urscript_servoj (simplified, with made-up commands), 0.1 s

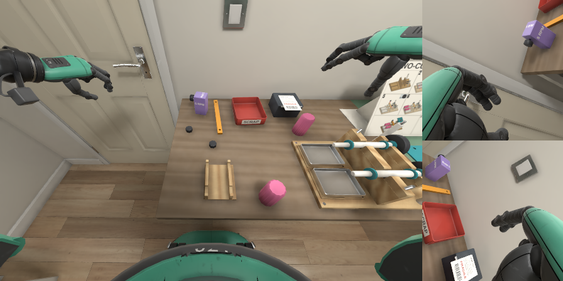R joints 20 59 22 119 81 -81 -27, 470 -346 314, 41 -6 -91, 68 69 26, 96, tips 15 -12 123, 24 105 124, 6 106 125, -10 40 66, -22 39 60. L joints 46 91 -36 113 98 -39 -30, 521 351 241, 41 7 -91, -68 69 -25, 32, tips 15 -23 124, 23 -70 125, 6 -70 125, -10 -40 66, -22 -39 59. Torso joints 267. Base. Head 0 46. Camera 124 3 494, 62 0 -78, 0 -100 0
right: servoj([0.3488, 1.0346, 0.3887, 2.0856, 1.4077, -1.4073, -0.4703])
right: rq_move(0)
right: set_thumb([0.015, -0.012, 0.123])
right: set_index([0.024, 0.105, 0.124])
right: set_middle([0.006, 0.106, 0.125])
right: set_ring([-0.010, 0.040, 0.066])
right: set_little([-0.022, 0.039, 0.060])
left: servoj([0.8086, 1.5914, -0.6245, 1.9658, 1.7094, -0.6888, -0.5273])
left: rq_move(170)
left: set_thumb([0.015, -0.023, 0.124])
left: set_index([0.023, -0.070, 0.125])
left: set_middle([0.006, -0.070, 0.125])
left: set_ring([-0.010, -0.040, 0.066])
left: set_little([-0.022, -0.039, 0.059])
set_torso([0.267])
set_base([0.000, 0.000, 0.0000])
set_head([-0.0002, 0.7998])

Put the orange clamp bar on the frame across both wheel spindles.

right: servoj([0.3384, 1.0279, 0.4060, 2.0872, 1.4105, -1.4128, -0.4769])
right: set_index([0.023, 0.106, 0.124])
right: set_little([-0.021, 0.039, 0.060])
left: servoj([0.8094, 1.5981, -0.6236, 1.9773, 1.7033, -0.6864, -0.5160])
left: set_middle([0.007, -0.070, 0.125])
left: set_little([-0.021, -0.039, 0.059])
set_base([0.006, 0.016, -0.0003])
